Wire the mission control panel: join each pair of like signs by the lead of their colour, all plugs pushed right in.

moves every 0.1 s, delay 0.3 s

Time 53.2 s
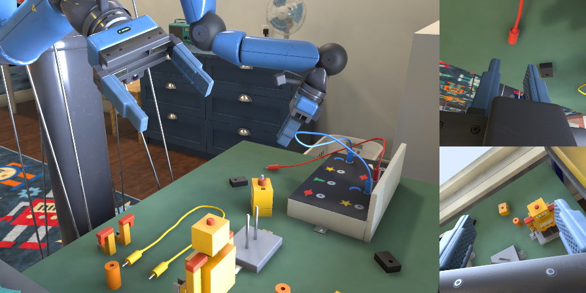C522 R486534366565558450428526436094e387522442 L537592480454589506487500401030e492524505

L500501500
hold
hold
L499507500
L498515500500500500494
L497520500
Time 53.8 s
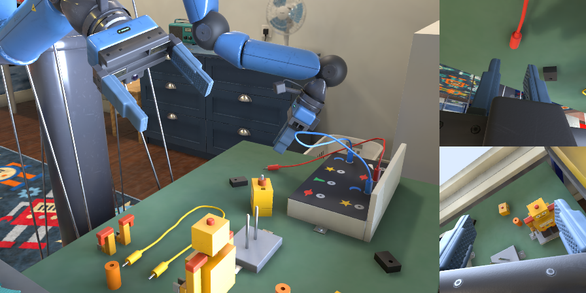C522 R486534366565558450428526436094e387522442 L536595480452588506487500401030e492524505

L497521500
L497519500
L498514500
L499508500
L499504500
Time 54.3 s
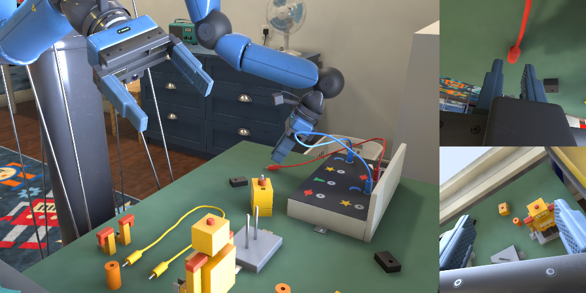C522 R486534366565557450428526436094e387522442 L535603480452587506487500401024e494523505

L499502500
hold
hold
L500500500500500500476
hold
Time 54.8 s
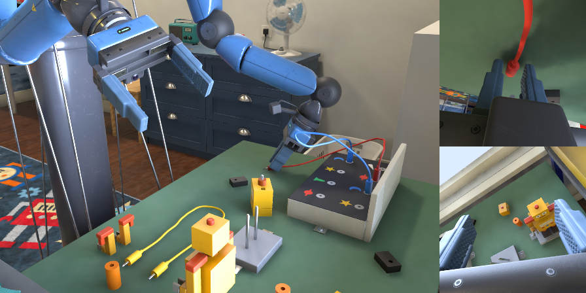C522 R486534366565557450428526436094e387522442 L534608480452588506487500401024e495523504

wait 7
L500499500
hold
hold
L499500500
hold
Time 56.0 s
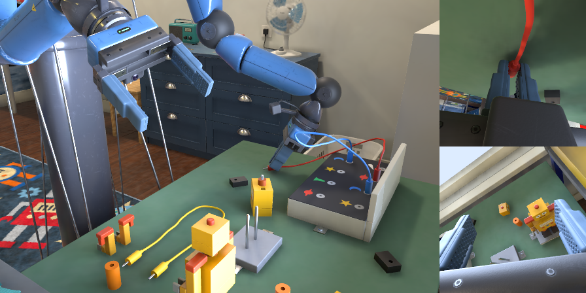C522 R486534366565557450428526436094e387522442 L534608480452588506487500401012e495523504

hold
L500492500
L500483499500500499500
L498472496502499495500
L496463493503499490500
L496464491504499486500
